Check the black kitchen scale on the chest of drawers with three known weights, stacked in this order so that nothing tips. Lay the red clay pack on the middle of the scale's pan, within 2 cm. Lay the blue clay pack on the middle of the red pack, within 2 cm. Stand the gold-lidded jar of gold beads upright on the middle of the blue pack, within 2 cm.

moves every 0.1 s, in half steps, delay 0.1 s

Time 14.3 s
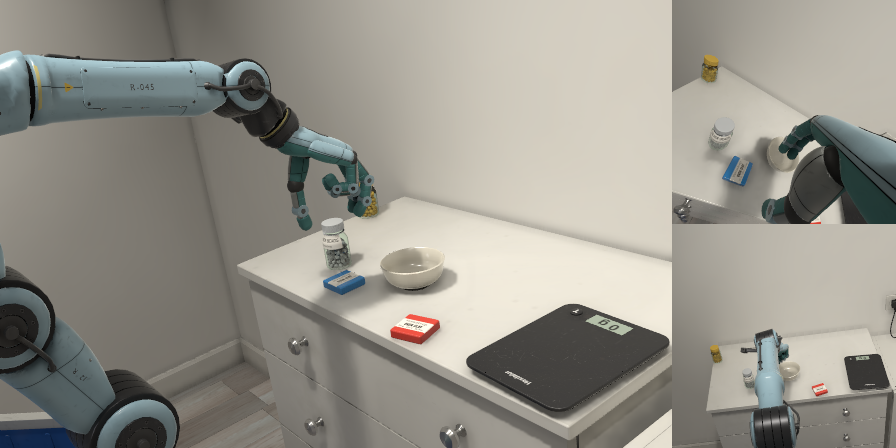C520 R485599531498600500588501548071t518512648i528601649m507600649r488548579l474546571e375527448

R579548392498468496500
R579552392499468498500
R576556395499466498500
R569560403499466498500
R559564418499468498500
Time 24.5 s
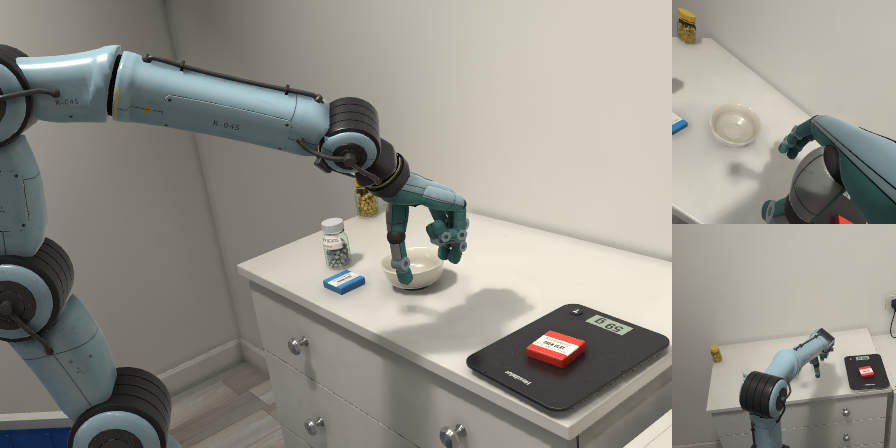C520 R516614507500600499577501563072t518510648i528601649m508601649r488548578l475547571e393524468

R409498608503504501500
R409500608
R409502608
R410508605503502501500
R416516599
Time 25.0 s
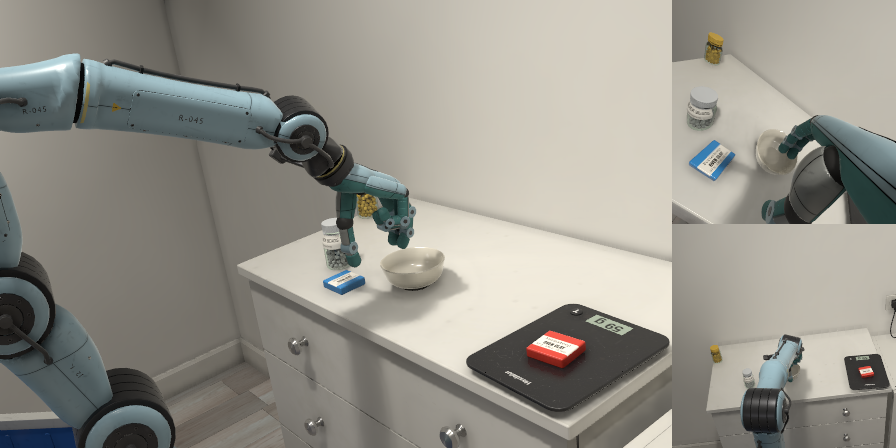C520 R498614529500600499579500562072t518510648i528601649m508601649r488548579l475547571e384525460

R424528589502504499500
R445540567
R462546544e525492501
R481538524
R492522511501500502500
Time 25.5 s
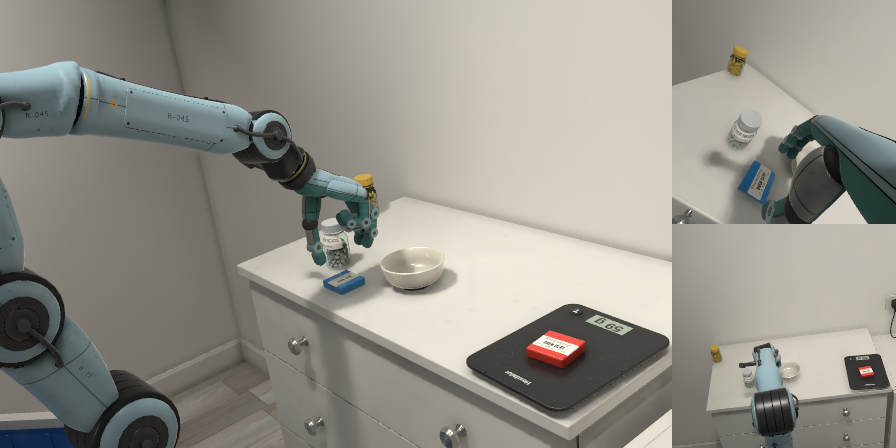C520 R484619545501600499580500560072t518510648i528601649m508601649r488548578l475547571e387525454

R497508504
hold
hold
hold
R500516500
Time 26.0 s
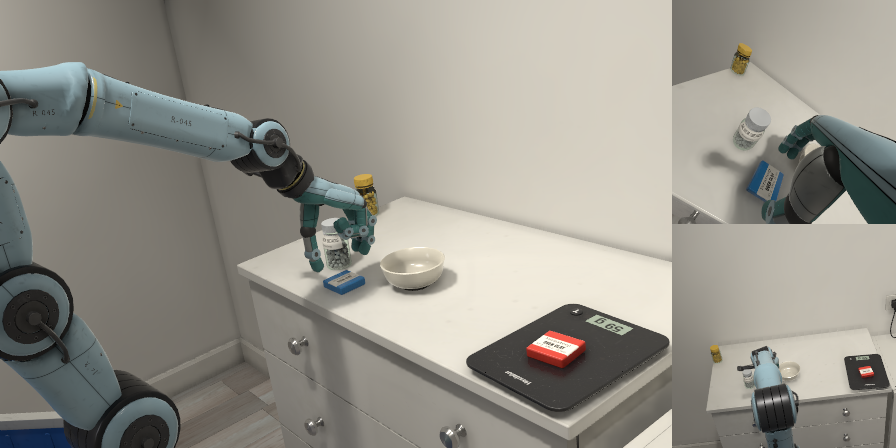C520 R483622547500600500580500560072t518510648i528601649m508601649r488548579l475547571e388524455

R500532500
R500546500
R500548500t500502500i500498500m500498500
R500544500t500505500i500495500m500495500
R498536501i500498500m500498500r500500499
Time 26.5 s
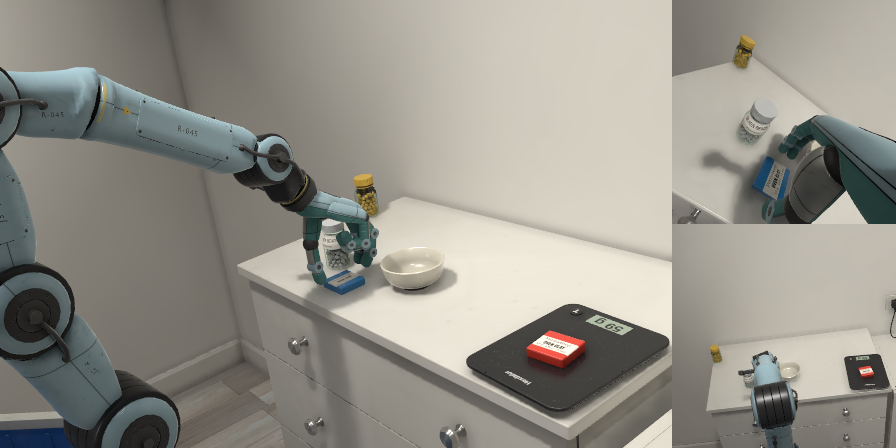C520 R483629547500600500580500560071t518511648i528600649m508600649r488548579l475547571e390524457

R500524500t500501500i500499500m500499500r500499500
Ri500499500m500499500r500500501
R500504500t500504500i500497500m500497500r500500499
Rt500501500i500499500m500499500r500501500
Rt500503500i500499500m500498500
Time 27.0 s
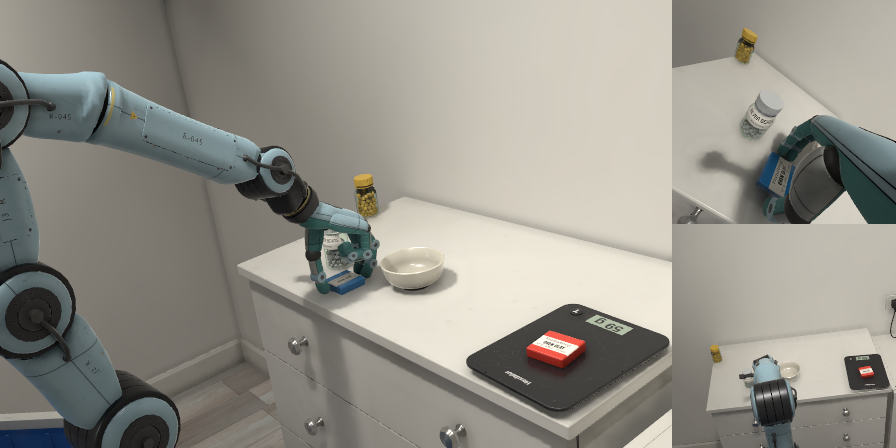C520 R483633547500600500580500560063t518515648i528596649m508596649r488548578l475546571e392524459

Rt500499500m500500499r500500501
Rt500503500i500496500m500496500
R500502500t500504500i500495500m500495500
R500504500t500505500i500495500
Rt500504500i500495500m500495500
Rt500504500i500495500m500495500
Rt500503500i500499500m500499500r500500499
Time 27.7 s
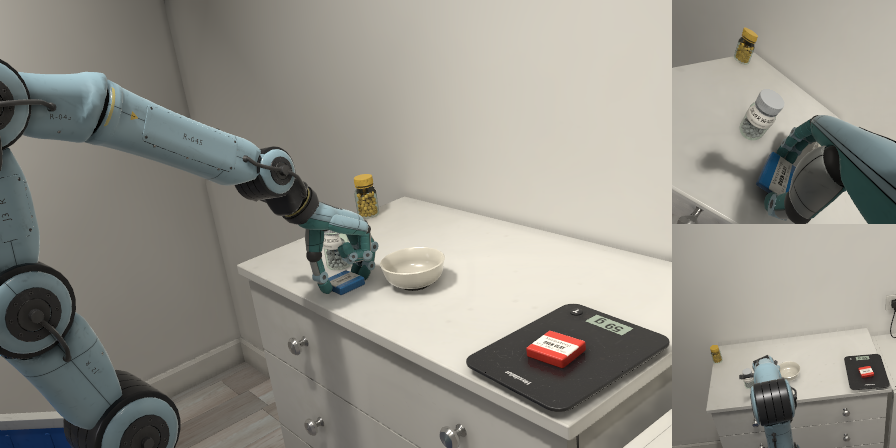C520 R483633547500600500580500560053t518520648i528591649m507591649r488548579l475546571e392524459

R500488500t501508499i499498499m500498499r500500497l500500498
R499468498t501512498i499497499m500497498r500500496l501500497
R504438495t501510498i499496499
R511410487500498500500t500511499i500493500m500494499r500500496l501501497
R525396469t500510499l501501497
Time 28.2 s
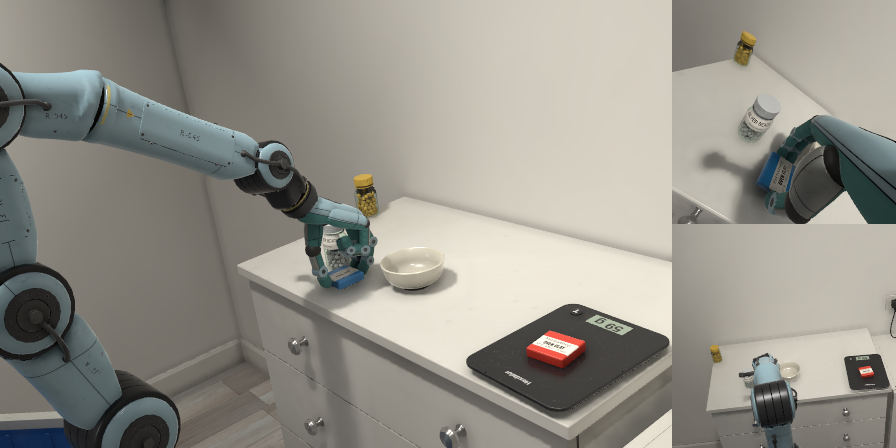C520 R483629547500600500580500560051t518522648i528590649m508590649r489548575l475546568e391524458

R543398448r500500497
R561416426500498500500i499494499r500500497l500500497
R576442411500496500500
R583466399i499495499r499501497l500500497
R587484394
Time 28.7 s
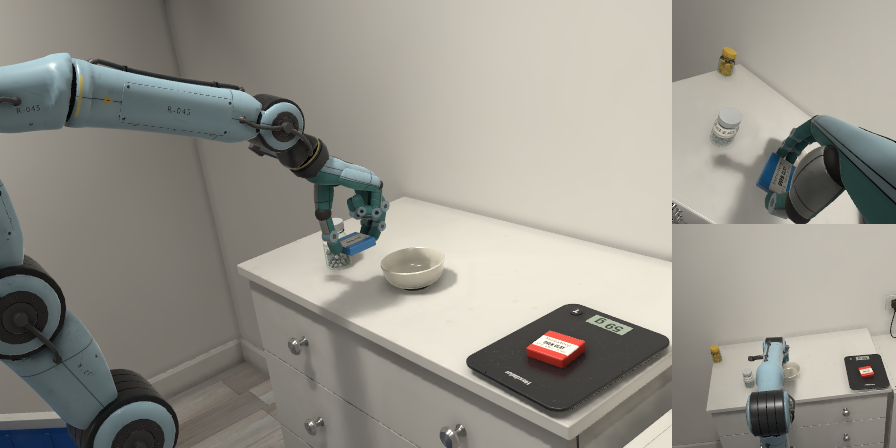C520 R492611536500600500579500561050t518521648i528589649m508589649r489548571l475547564e383524456

R590494391499496498500
R592498391r500501498l500501499
R592500390
R592500390497498499500
R590500391497498499500r500502499l500501499
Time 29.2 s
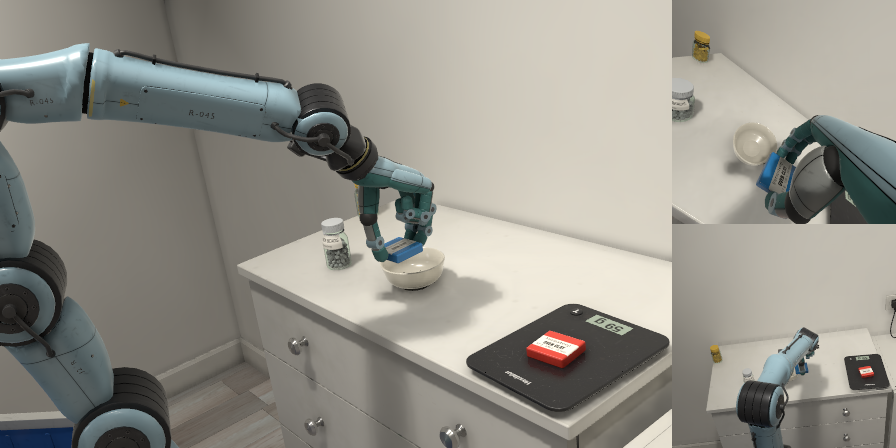C520 R510609514500600501578500563051t518521648i528589649m508589649r488549568l474548561e388523466

R592502390497496499500
R590502391
R590502391
R590500391500498500500
R592502391500498500500
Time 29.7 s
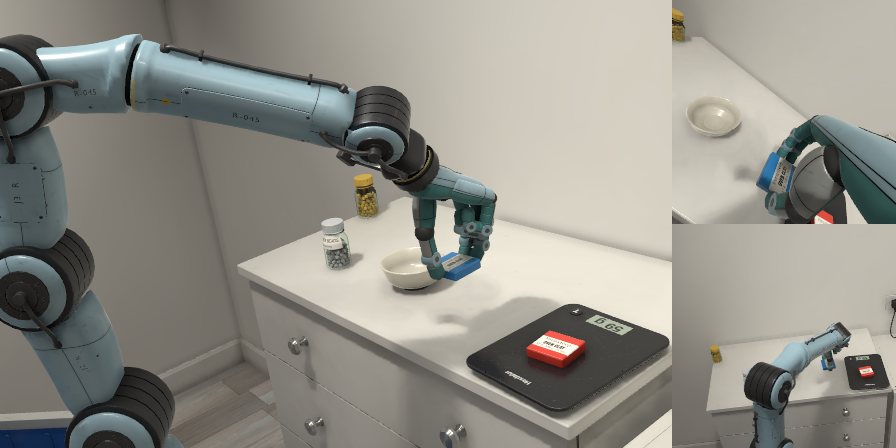C520 R529609492500600500576500565051t518521648i528589649m508589649r488551567l474549560e404523469

R591508392
R589516393497498499500
R580532402497496499500
R566548419
R547558442
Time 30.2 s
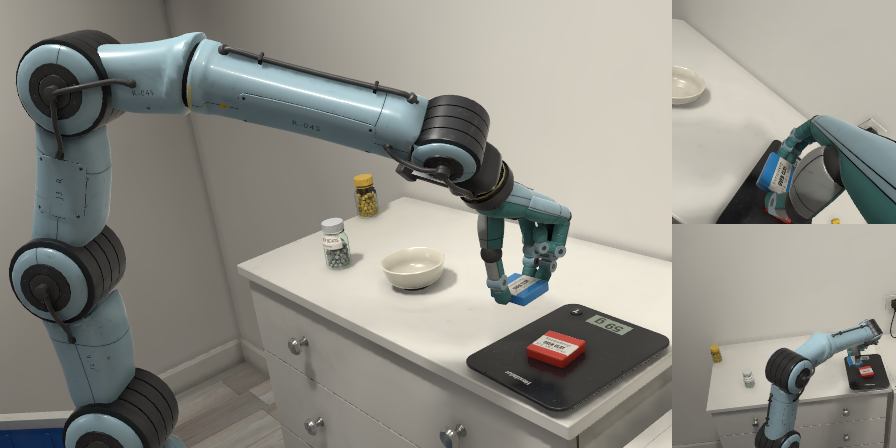C520 R547611470500600500575500566051t518521648i528589649m508589649r488551567l474549560e424525465

R529560465
R514548484
R505530493
hold
hold
